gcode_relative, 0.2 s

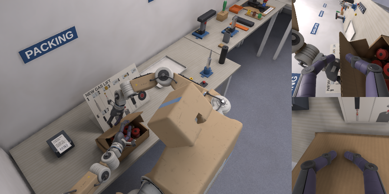R 521 -27 151, 13 33 -93, -9 -93 -34, 16, tips 0 -16 146, 0 16 146. L 380 -23 275, 38 -91 -17, -31 4 -95, 22, tips 0 19 146, 0 -19 147. Base. Camera -166 434 1276, 45 -50 -74, -77 -64 -4

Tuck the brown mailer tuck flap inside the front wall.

T1 G91 G1 X0.0 Y0.0 Z0.0 A0.0 B0.0 C0.0 S22.0
T2 G91 G1 X11.3 Y-0.9 Z-10.8 A1.1 B-6.4 C-0.6 S22.5
